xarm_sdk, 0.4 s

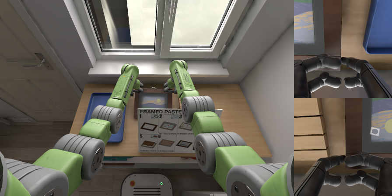R 674 -181 87, 11 -5 -99, 4 100 -5, 0, tips 0 1 146, 18 11 108, -18 11 108, -18 -12 108. L 682 89 85, 24 0 -97, 3 100 0, 0, tips 0 0 147, 18 -11 108, -18 -11 108, -18 11 108. Base. Head 0 56. Camera 108 0 855, 55 0 -83, 0 -100 0
right.set_servo_cartesian([673.5, -181.3, 86.5, -177.3, 6.3, 178.0])
right.set_gripper_position(0)
right.move_thumb(0.3, 0.9, 146.4)
right.move_index(18.4, 11.2, 108.1)
right.move_middle(-18.4, 10.9, 108.2)
right.move_ring(-18.4, -11.5, 108.0)
left.set_servo_cartesian([681.7, 88.6, 85.3, 179.9, 13.6, 178.3])
left.set_gripper_position(0)
left.move_thumb(0.2, 0.3, 147.2)
left.move_index(18.4, -11.1, 108.0)
left.move_middle(-18.4, -10.8, 108.3)
left.move_ring(-18.4, 10.8, 108.3)
base.move(0.0, 0.0, 0.0)
head.move(0.0, 56.2)

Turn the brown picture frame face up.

right.set_servo_cartesian([691.7, -175.3, 29.3, -177.6, 15.2, 178.2])
right.move_thumb(1.3, 20.9, 134.4)
right.move_index(18.4, 11.5, 108.6)
right.move_middle(-18.4, 11.3, 108.7)
right.move_ring(-18.4, -11.6, 107.9)
left.set_servo_cartesian([698.3, 81.3, 29.3, 180.6, 22.3, 178.2])
left.move_thumb(1.6, -21.6, 134.4)
left.move_index(18.4, -11.8, 108.5)
left.move_middle(-18.4, -10.9, 108.3)
left.move_ring(-18.4, 10.9, 108.2)
base.move(0.1, 0.0, 0.0)
